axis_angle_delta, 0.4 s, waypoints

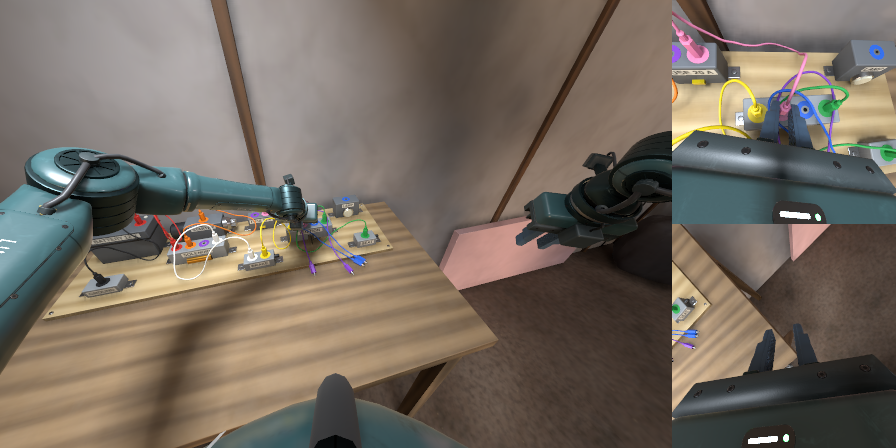R 435 -382 216, 42 -10 -90, -26 -97 -1, 26. L 678 105 84, 67 1 -75, 0 -100 -1, 13. Base. Head 0 38. Camera 113 0 507, 79 0 -61, 0 -100 0

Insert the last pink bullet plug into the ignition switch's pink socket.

right position: 0.2 0.1 -0.1; rotation: -0.04 1.00 -0.03 0.1; gripper: 2.7
left position: -0.2 0.0 -2.2; rotation: -0.64 0.77 0.02 0.7; gripper: 0.1
base: 0.0 -0.1 0.0
head: 0.7 -0.2
